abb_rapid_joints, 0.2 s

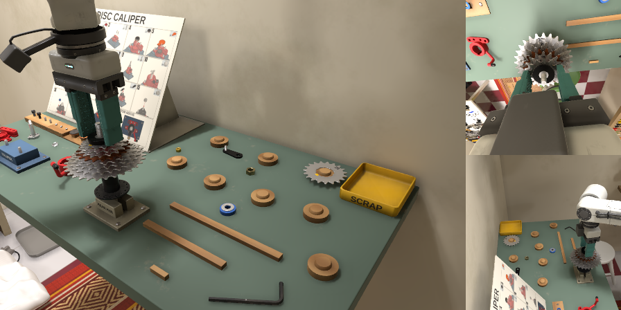R joints -102 77 107 122 -70 -83 -36, 581 206 153, 0 0 -100, 22 -98 0, 49. Torso joints 540. Base. Camera 363 -317 395, 60 63 -48, 71 -70 -2
MoveAbsJ [-101.8,76.8,106.6,121.6,-69.8,-83.2,-35.6], vmax, fine, tool0;
g_MoveTo 48.7;
Set_torso [540.0];
Set_base [0.0,0.0,0.0];

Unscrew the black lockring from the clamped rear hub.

MoveAbsJ [-100.1,81.1,109.4,121.4,-71.8,-78.4,-7.4], vmax, fine, tool0;
Set_base [0.1,0.0,0.0];
